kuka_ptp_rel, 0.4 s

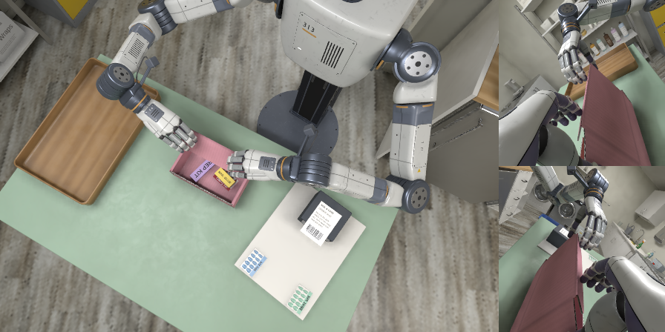R joints 51 52 -34 95 114 -81 -52, 513 -206 199, 0 32 -95, 7 95 32, 76, tips 18 0 124, 20 90 125, 4 91 125, -13 90 122, -27 91 108. L joints 53 34 -46 118 74 -65 -2, 482 2 200, 10 -31 -95, -35 88 -33, 76, tips 17 -3 126, 19 -94 126, 4 -93 125, -12 -91 122, -27 -92 108. Torso joints 702. Base. Camera 650 124 1055, -19 -13 -97, -56 83 -1

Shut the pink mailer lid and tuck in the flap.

R: PTP_REL {A1 0.92, A2 -4.27, A3 0.22, A4 -6.05, A5 4.10, A6 -4.85, A7 -6.33}
R: GRIP(57.3)
R: SET_thumb({thumb_x -0.3, thumb_y -4.7, thumb_z -0.5})
R: SET_index({index_x 0.1, index_y -5.5, index_z -0.5})
R: SET_middle({middle_x 0.0, middle_y -6.1, middle_z 0.0})
R: SET_ring({ring_x 0.0, ring_y -6.0, ring_z 0.0})
R: SET_little({little_x 0.2, little_y -5.4, little_z 0.0})
L: PTP_REL {A1 -1.52, A2 -1.54, A3 1.68, A4 -5.09, A5 8.73, A6 2.53, A7 -12.31}
L: GRIP(59.8)
L: SET_thumb({thumb_x 0.4, thumb_y -7.3, thumb_z -0.3})
L: SET_index({index_x 0.5, index_y 4.9, index_z 0.0})
L: SET_middle({middle_x 0.0, middle_y 2.9, middle_z 0.0})
L: SET_ring({ring_x 0.0, ring_y 1.3, ring_z 0.0})
L: SET_little({little_x 0.2, little_y 1.3, little_z -0.1})
